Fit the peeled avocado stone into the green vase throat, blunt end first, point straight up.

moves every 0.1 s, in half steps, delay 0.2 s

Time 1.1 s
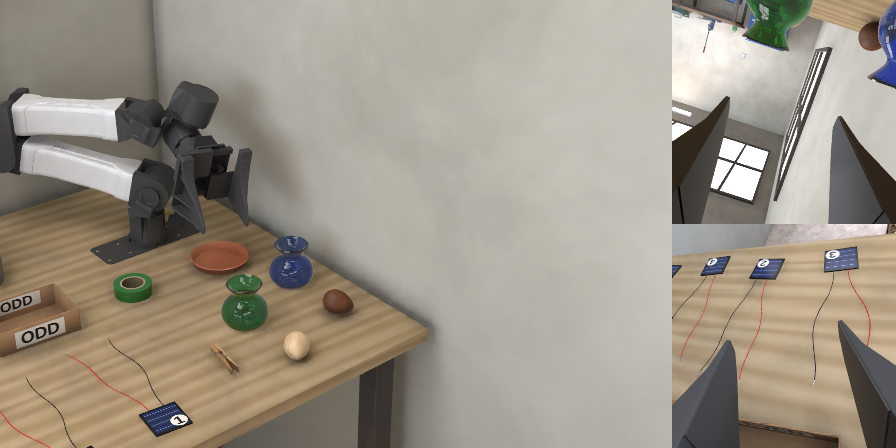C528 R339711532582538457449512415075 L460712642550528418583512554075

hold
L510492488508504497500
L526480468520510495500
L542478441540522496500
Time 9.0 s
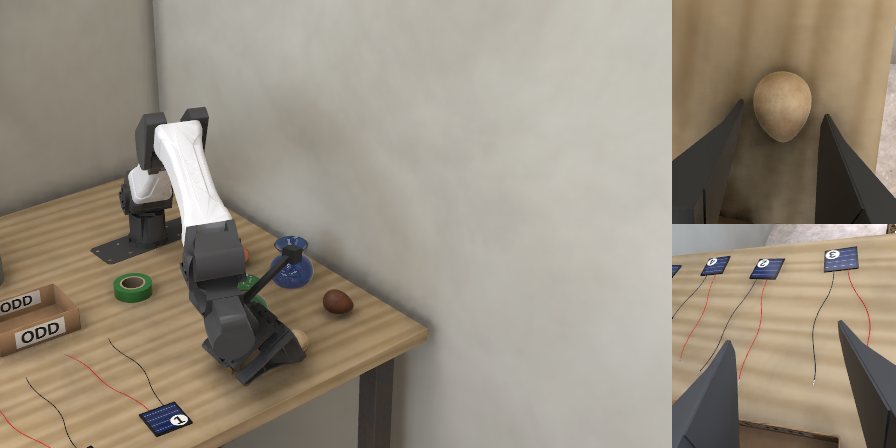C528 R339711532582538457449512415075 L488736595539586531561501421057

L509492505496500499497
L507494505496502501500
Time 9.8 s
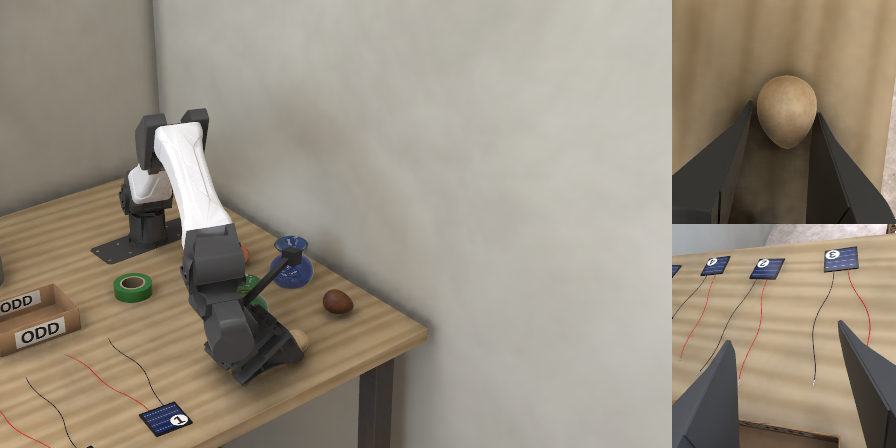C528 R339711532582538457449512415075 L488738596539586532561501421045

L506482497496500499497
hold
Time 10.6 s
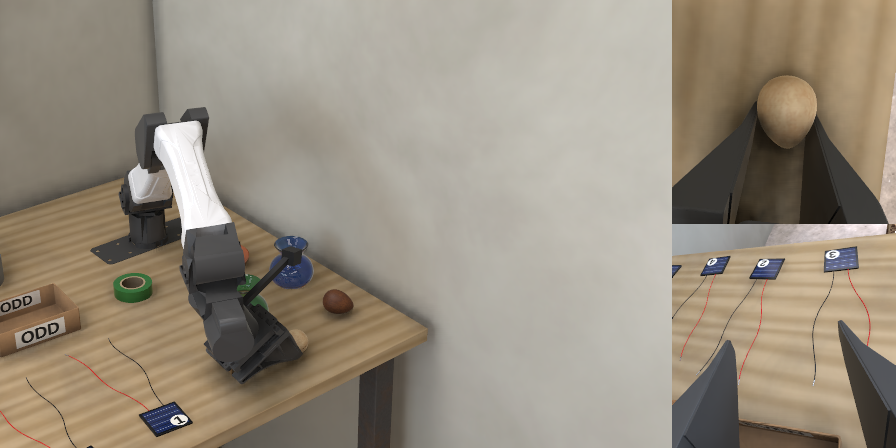C528 R339711532582538457449512415075 L488738596539586532561501421036

hold
L504470497492496499500
L502458498488492500500
L498444502480484501500
L493430505470476502500
L491418505456468502500
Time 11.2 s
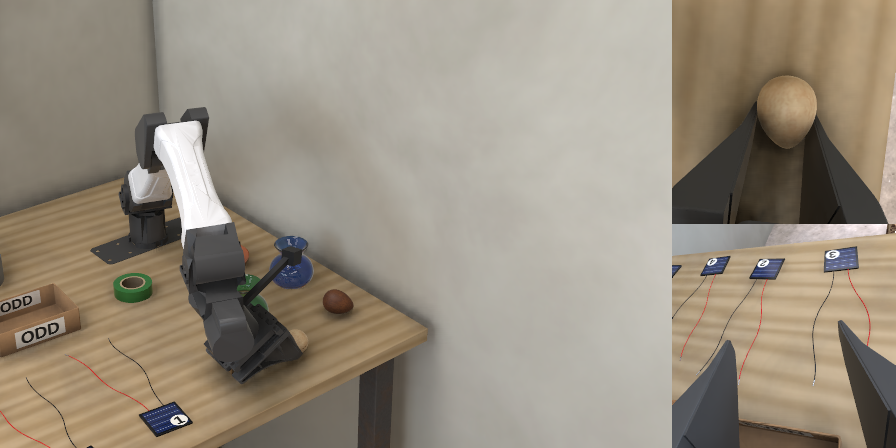C528 R339711532582538457449512415075 L488737596539586532562502421036

L489412506444460502500
L484416512438454503500
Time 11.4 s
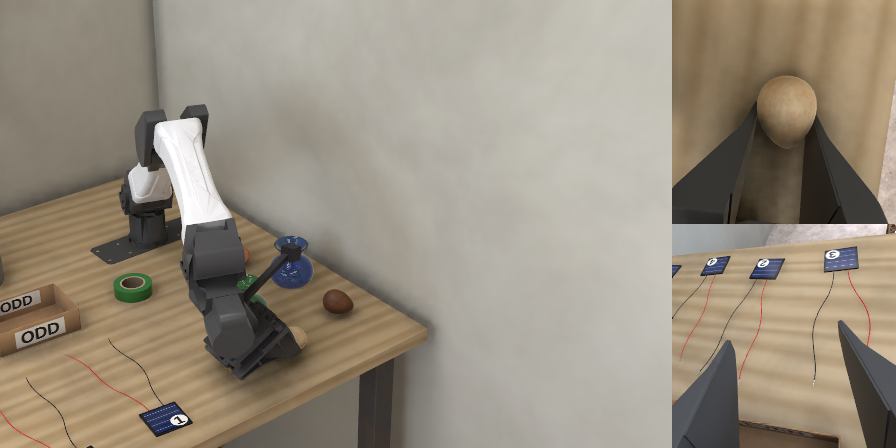C528 R339711532582538457449512415075 L487734596537588529565498424036

L480422515434448505500
L478428515432446508500
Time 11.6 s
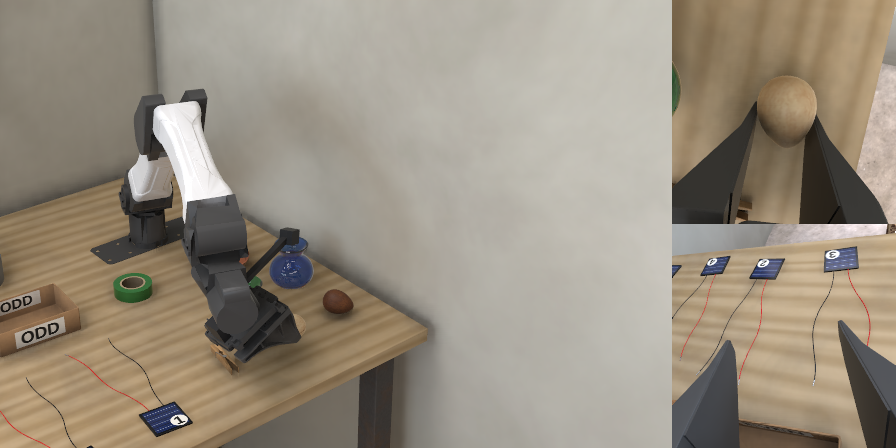C528 R339711532582538457449512415075 L487726597535592519572487432036

L476430514431444510500
L471434512431444510500
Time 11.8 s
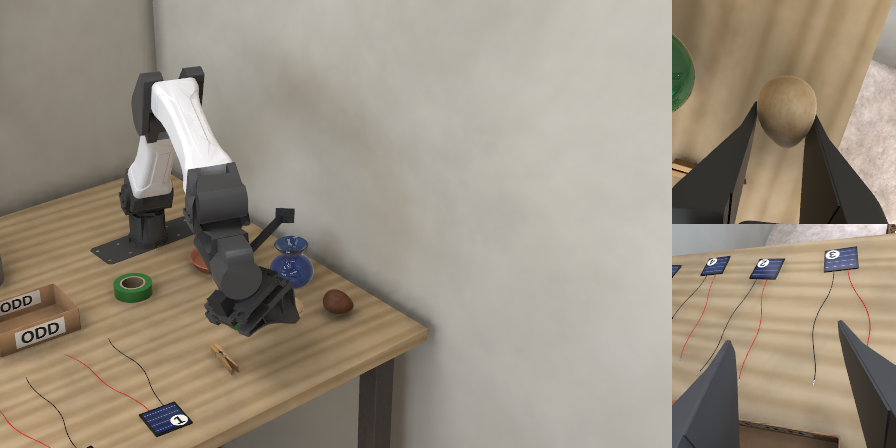C528 R339711532582538457449512415075 L486722599533594512578480440036

L469440512429446510500
L467454513429446510500
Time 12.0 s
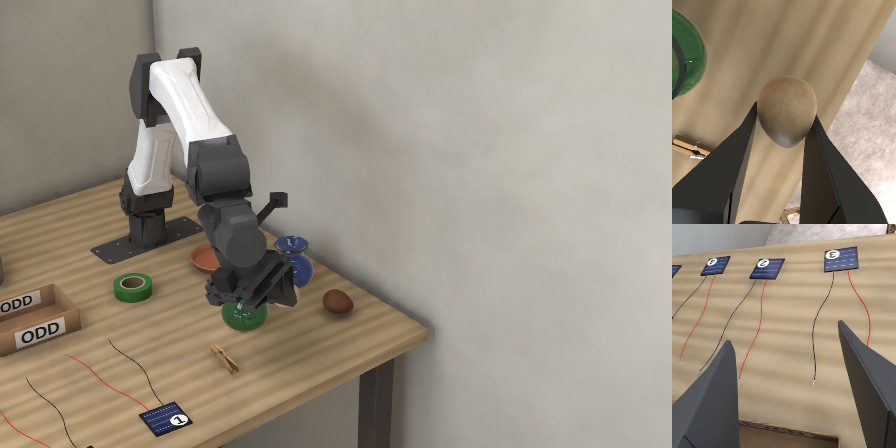C528 R339711532582538457449512415075 L485717600531595502584474453036

L467470513429446510500
L469484512428444508500
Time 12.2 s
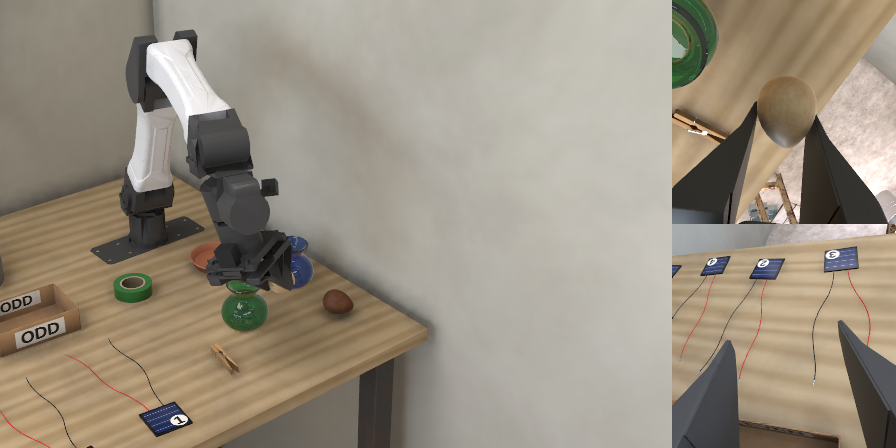C528 R339711532582538457449512415075 L483713602530595491590469468036

L469494511426444509500
L471496510426444507500
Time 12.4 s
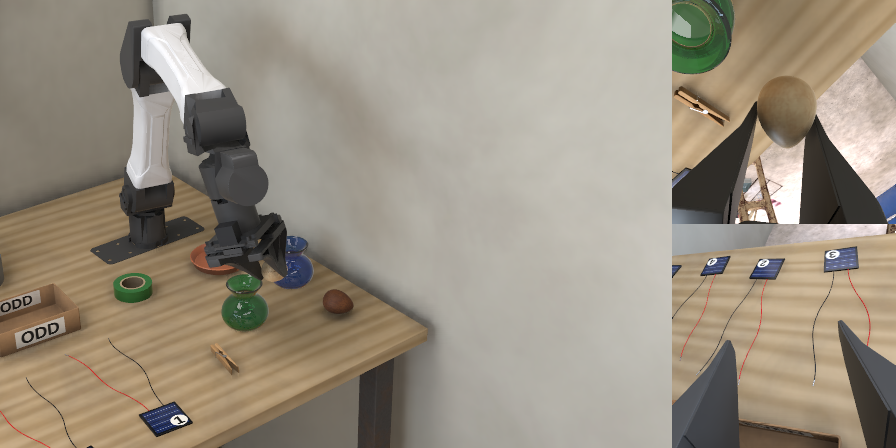C528 R339711532582538457449512415075 L480711605529594481593468483036

L475492506424444507500
L478486503422444505500
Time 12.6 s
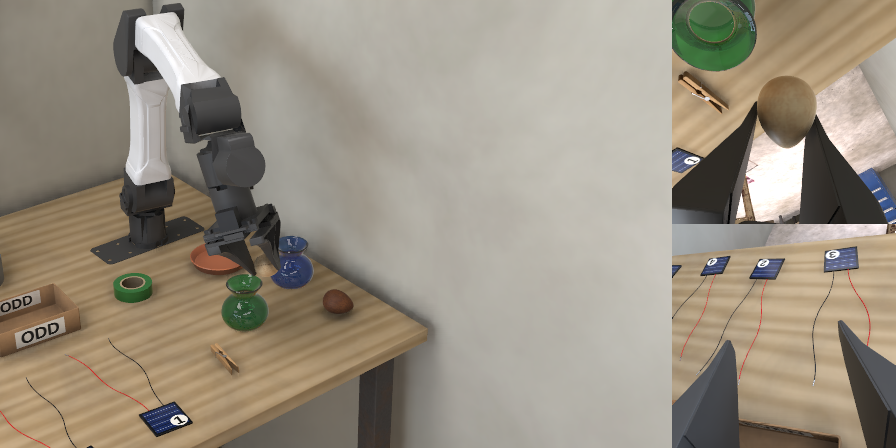C528 R339711532582538457449512415075 L477712608530591473595468499036

L482482501422444503500
L486482504424446503500
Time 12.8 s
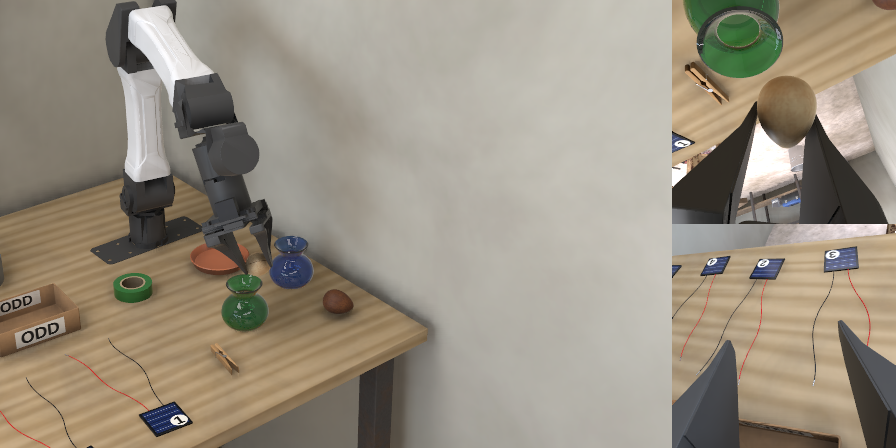C528 R339711532582538457449512415075 L474712611533587464594471515036

L491482505430446502500
L495482505437452501500
